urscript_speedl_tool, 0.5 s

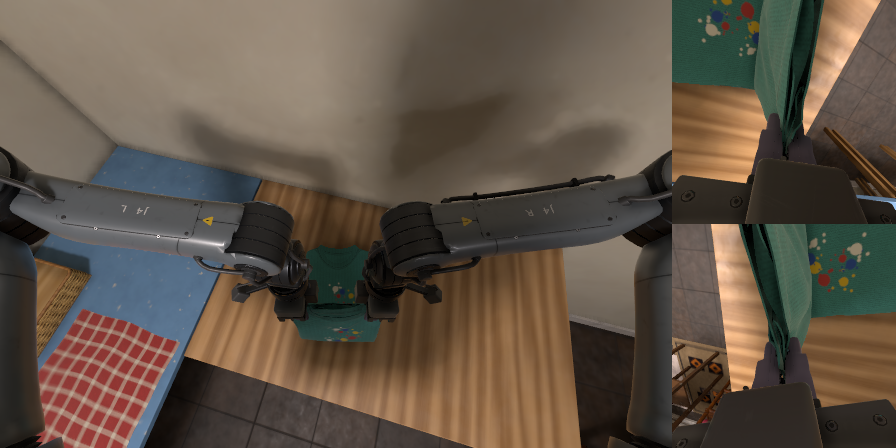R 76 591 57, -7 96 -27, 0 27 96, 9. L -74 591 58, 7 96 -27, -1 -27 -96, 9. Base. Head 0 66. Camera 806, 0 91 41, 100 0 0

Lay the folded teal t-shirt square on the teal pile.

speedl(in_tool([-0.001, 0.069, 0.021, 0.13, 0.00, 0.01]), a=5) # right
rq_move(243) # right
speedl(in_tool([-0.002, -0.069, 0.020, -0.12, 0.00, -0.02]), a=5) # left
rq_move(242) # left
set_base([0.000, 0.000, 0.000])
set_head([0.00, 0.00])
